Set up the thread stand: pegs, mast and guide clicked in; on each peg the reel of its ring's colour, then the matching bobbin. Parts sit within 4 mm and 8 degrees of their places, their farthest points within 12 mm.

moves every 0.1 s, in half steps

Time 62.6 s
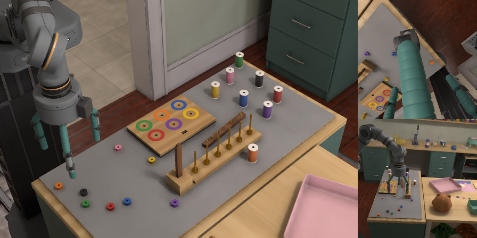C543 R435716451500600500426500433128e414619501

hold
R500504500
R500516500e500516500
R500532500e499534502
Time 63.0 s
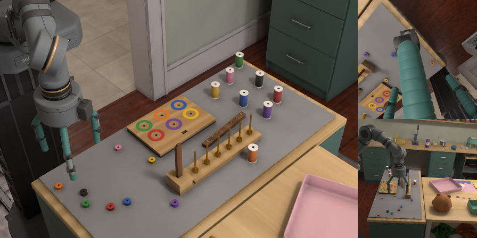C543 R435719451500600500426500433128e414620501

R500544500e500544500
R500552500e501544498
R500550500e502542496
R500542500e501540498
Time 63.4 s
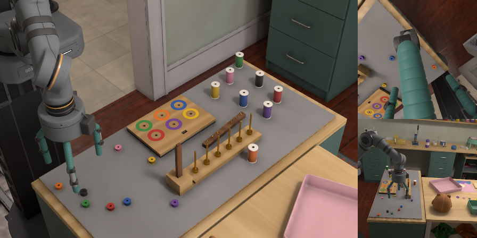C543 R435730451500600500426500433128e414630501

R500536500e499538502
R500538500e499540502
R500540500e500542500
R500542500e500542500
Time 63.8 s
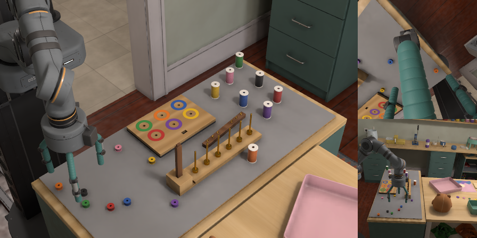C543 R435738451500600500426500433128e414639501

R500536500e499540502
R500524500e498534504
hold
R500500500
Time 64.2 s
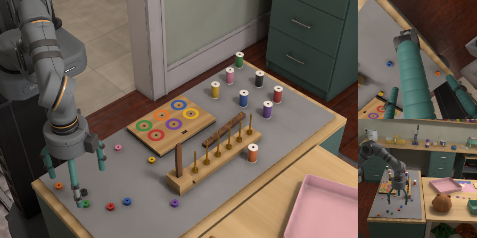C543 R435743451500600500426500433128e414646501

hold
hold
R511500506500500500460
R522498514500498500460
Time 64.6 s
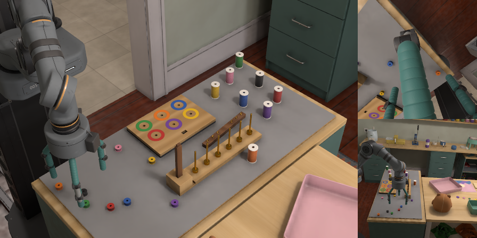C543 R436742452500600500426500433125e414645502

R542496527500496500460
R560492536500496500460
R577490543500496500460
R586488548500494500460
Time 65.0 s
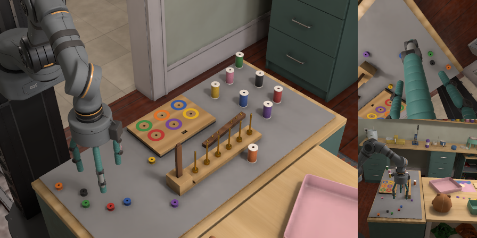C543 R451740460500600500428500431092e420645506

R588488551500494500460
R586488550500494500460
R586488550500494500460
R586488550500494500460
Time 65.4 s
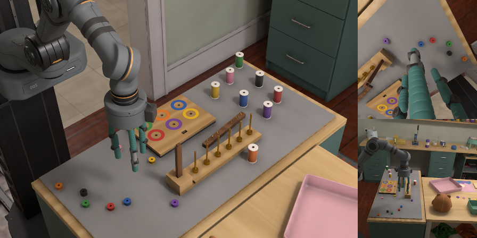C543 R470737471500600499431500427056e431646513

R586490550500494500460
R586490550500494500465
R587492549501494498500
R586496550501494498500
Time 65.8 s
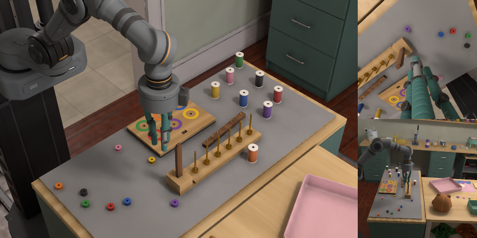C543 R487735481500600500434500425025e442650518

R586502550500494500500
R583512549500494500500
R570532539501494498500
R552550530
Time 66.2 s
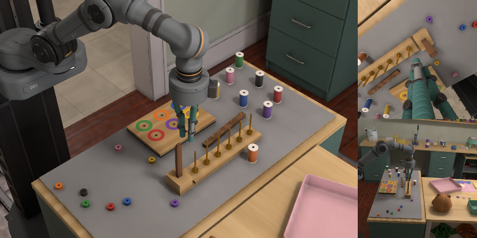C543 R505740493499600500438500422017e454658522

R526564514
R510570503
R501556498
R501534498
